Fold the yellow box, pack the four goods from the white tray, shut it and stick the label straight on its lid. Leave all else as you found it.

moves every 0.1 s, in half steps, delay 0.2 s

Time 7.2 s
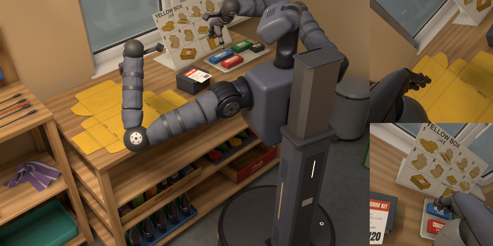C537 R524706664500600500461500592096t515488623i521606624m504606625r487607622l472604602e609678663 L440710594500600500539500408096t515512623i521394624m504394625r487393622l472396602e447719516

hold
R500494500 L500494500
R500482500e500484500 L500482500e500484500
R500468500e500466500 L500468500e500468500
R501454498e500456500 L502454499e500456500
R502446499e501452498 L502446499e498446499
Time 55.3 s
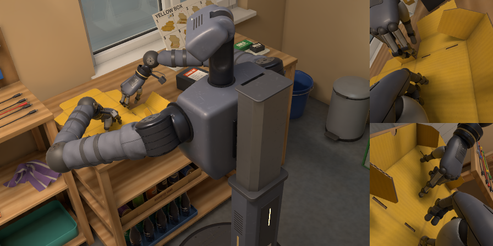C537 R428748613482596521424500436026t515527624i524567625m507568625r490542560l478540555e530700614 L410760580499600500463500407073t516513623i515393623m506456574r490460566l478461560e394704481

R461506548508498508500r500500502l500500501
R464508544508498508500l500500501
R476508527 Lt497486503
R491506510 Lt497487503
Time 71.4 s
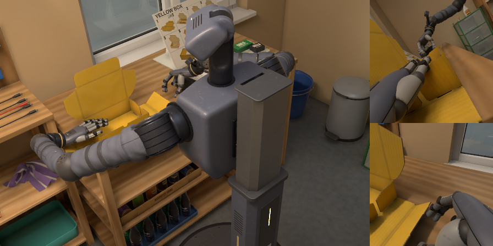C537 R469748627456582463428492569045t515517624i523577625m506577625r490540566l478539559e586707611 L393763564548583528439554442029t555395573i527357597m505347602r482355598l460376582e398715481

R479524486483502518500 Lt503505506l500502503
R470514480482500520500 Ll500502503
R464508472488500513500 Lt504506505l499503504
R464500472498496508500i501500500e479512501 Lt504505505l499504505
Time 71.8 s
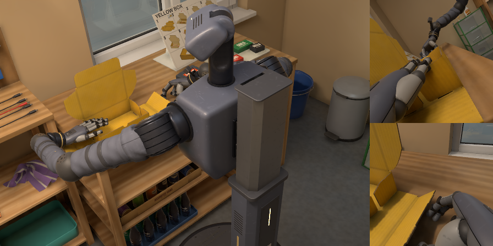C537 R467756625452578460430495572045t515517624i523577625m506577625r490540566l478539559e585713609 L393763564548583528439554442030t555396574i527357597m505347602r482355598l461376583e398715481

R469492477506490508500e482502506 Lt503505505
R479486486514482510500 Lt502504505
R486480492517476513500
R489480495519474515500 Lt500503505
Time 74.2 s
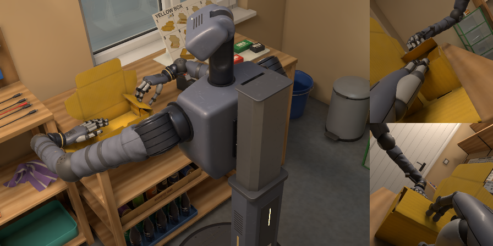C537 R443742607450576458437435456045t515517624i525578626m506576625r490540566l478539559e549725606 L393763563547583528438554443028t550395574i527357597m505347602r482355598l460377585e398715481

R470508480505498497500
R479506486503500495500
R487504495m500501501 Lt500503504l500501502
R494504500m500500501 Lt500503505
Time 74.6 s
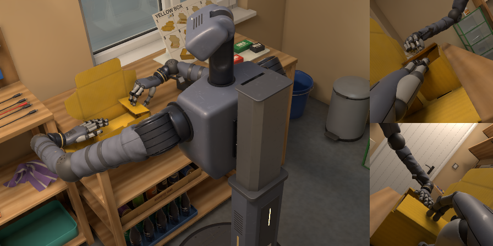C537 R436742602452578460441437449046t515517624i524577625m506578625r490540566l478539559e542725605 L393763563547583529438554443028t551395574i527357597m505347602r482355598l460377585e398715481

Rt500502500 Lt499503505
Rt500507500i500498500m500497500r500500499 Ll501504505
R494508500t500508499i500497500m500497499r500500498l501500499
R495512503501500498500i500497500m500496499l501500498 Lt499502504l500504505
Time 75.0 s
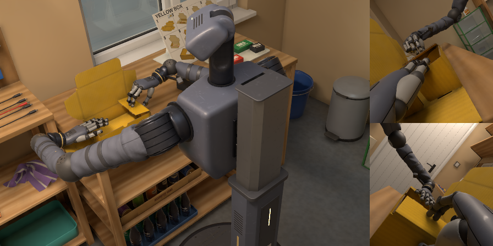C537 R436743601453579461440439449047t515515624i524577625m506578625r490540566l478539559e542724605 L393762564547583529438554443029t551395575i527357597m505347602r482355598l460375583e398715481

R496514501503500495500r500500498
R494516500504500493500i500498500 Ll500504504
R494516500504500493500 Ll500505505
R496516501503500495500
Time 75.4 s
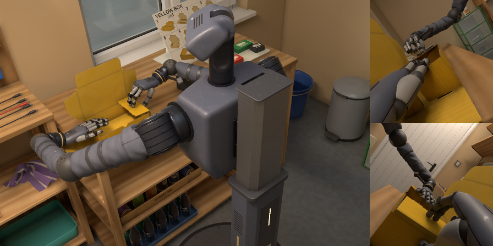C537 R436743602454580462439440448042t515519624i524575625m506577625r490540564l479539557e542724605 L393762564547583529438554443029t551395575i527357597m505347602r482355598l460376584e398715481

R497514503503500497500i500498499 Ll499502501
R497514503503500497500t501504500i500496499m500496499
R497514503503500495500e502492507 Ll500502502
R497512503504500493500
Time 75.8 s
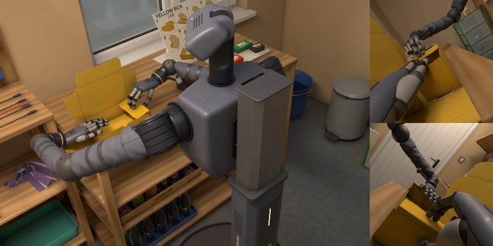C537 R436745602457583464437444446040t515521623i524575625m506576625r490540563l479539557e541723605 L393763563547583529438554443028t551395574i527357597m505347602r482355598l460379587e398715481

R499510504506502493500
R499510504506502491500t500503500i499496500m500497500l500501500
R499512504506500491500
R499510504506500491500
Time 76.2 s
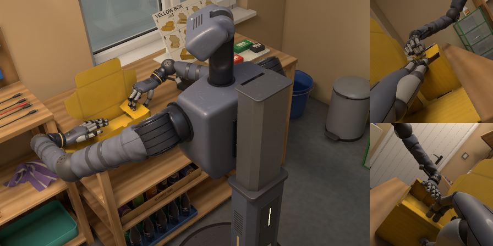C537 R436747602460585466435448445037t515522623i524574625m506575624r490540563l479539557e542722607 L393763563547583528438554443028t551395574i527357597m505347602r482355598l460379586e398715481

R498510506506500491500t500503500i500495500m500497500 Lt499503505l500501502
R498510506504500491500t500503500i500497500
R498508506504500493500
R498508506506500493500 Ll499501501
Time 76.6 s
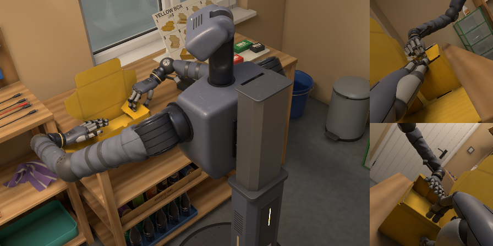C537 R437748602465589471432455442033t515525624i523573625m506573625r490540563l479540557e541720608 L393763563547583528438554443028t551395574i527357597m505347602r482355598l460378586e398715481

R498508506506500493500
R498508506504500493500
R498508506503500495500t500503499i500495499m500496499
R499506504503500495500
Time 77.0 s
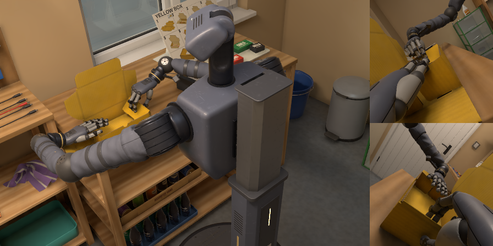C537 R437748603469591474430460441030t516527624i524572625m506572625r490540563l479540557e541718609 L393763564547583529438554443028t551395574i527357597m505347602r482355598l460377585e398715481

Rt500502500
L502530499t499503506
R497504503500500500500 L497504503500500500500l500502503
hold
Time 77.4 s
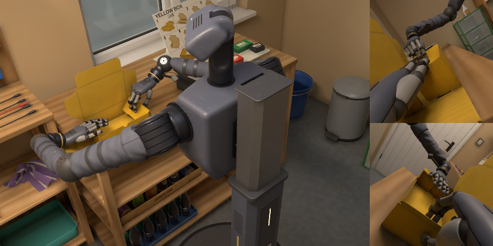C537 R437748603472593476429463440027t516529623i524571625m506572625r490540563l479540557e540717609 L393763563547583528438554443028t551395574i527357597m505347602r482355598l460377584e398715481

Lt497502504
Ri499497500m500498500 Lt498502503l500501501
Rt500502499 Lt498501502
hold
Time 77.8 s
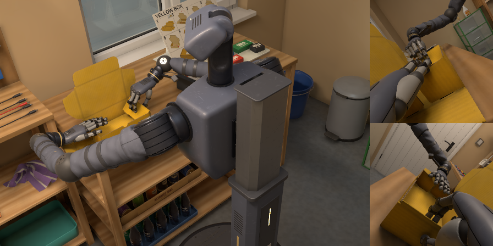C537 R437748603472593476429463440027t516529624i524571625m506571624r490540563l479540557e540717609 L393762564548583529439555444030t552397578i527357597m505347602r482355598l460377586e398715481

R501506504 L505526495494500500500t498500501
R504508507498502499500 L508542492491500502500t498500500l501500501
R504510507499502498500 L506544491t499500501
R500510506501500496500 L504542493t501501501l500502502
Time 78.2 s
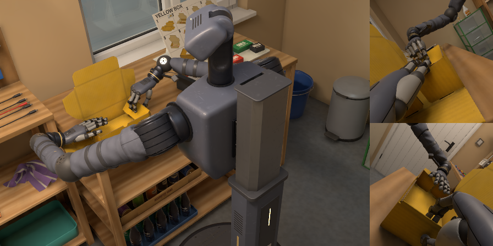C537 R437748603472593476429463440027t516529623i524571625m507571625r490540563l479540557e540717609 L393762564548583529439555443030t551396577i527357597m505347602r482355598l460377585e398715481

Rt500500501 Ll499504504
Lt503502503
Lt503503504
Ll498503504
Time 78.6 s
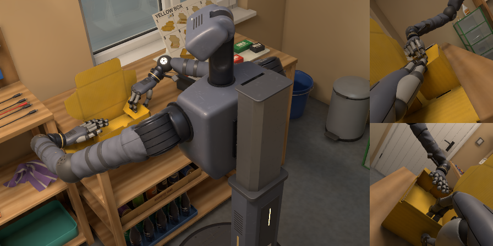C537 R437749603472593476429464440027t516530623i523572626m507572625r490540563l479540557e540717609 L393763563547583529438554443026t547393572i527357597m505347602r482355598l461376583e399715480

hold
R497504503500500500500 L497504503500500500500t502504505
Lt502504506l498505506
Rt500500499 L499510502l499504504
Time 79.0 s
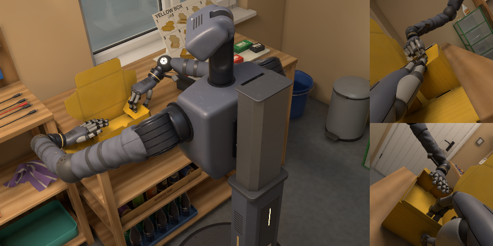C537 R437749603472593476429463440027t516530624i523572626m507572625r490540563l479540557e540717609 L393763563547583529438554443026t548393572i527357597m505347602r482355598l460375583e399715480

L502512499496500499500
Ll500502502
L501516498l500500501
R501506504501500498500 L503530495494500500500t500501501
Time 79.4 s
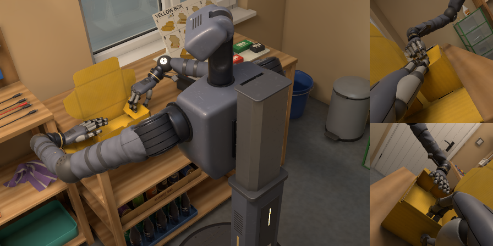C537 R437749603472593476429463440026t516530623i523571625m507571625r490540563l479540557e540717609 L393762564547583530438555444029t549395576i527357597m505347602r482355598l459379587e399715480

R502508507 L508542494489500501500t500500501l501501501
R502508507 L508544494t500500501
L506542493490500499500t501501502l499503504
Lt502502502l499504504
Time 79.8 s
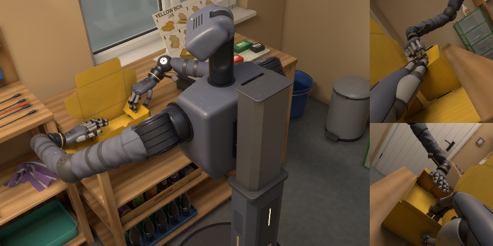C537 R437749603472593477429464440027t516530623i523572626m507572625r490540563l479540557e540717609 L393762563546584529438554443027t548394574i527357597m505347602r482355598l461375583e399715480

L503542495
Lt503503503
Lt505504503l498505505
R495504503 L497504503500500500500l498505505
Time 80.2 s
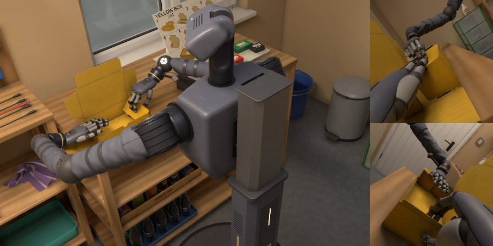C537 R437749603472593477429464440027t516530623i523572626m506572625r490540563l479540557e540717609 L393763563546584530438554444027t548393574i527357597m505347602r482355598l461375583e399715480

Ll498505505
R499504504500500500500 L499510502497500497500t503502503l499503501
Rt500502500i500495499m500496499 Lt502501502l499501499
Rt500504500r500501499l500500499 Lt499500502
